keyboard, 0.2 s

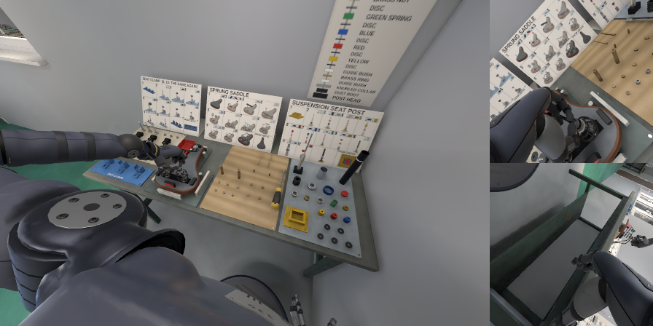R 234 746 -11, 52 30 80, -86 22 47, 96, tips 15 -12 123, 21 106 124, 4 106 125, -13 107 122, -28 104 102. L -275 525 436, 0 100 -1, -52 -1 -85, 0, tips 17 -35 106, 20 -55 108, 6 -43 67, -10 -40 60, -21 -39 54. Head 32 49. Camera 1448, 0 75 66, 100 0 0

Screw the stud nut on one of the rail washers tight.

L> w1 e8 middle 0 0 -2 ring 0 -1 -1 little 0 -1 -1
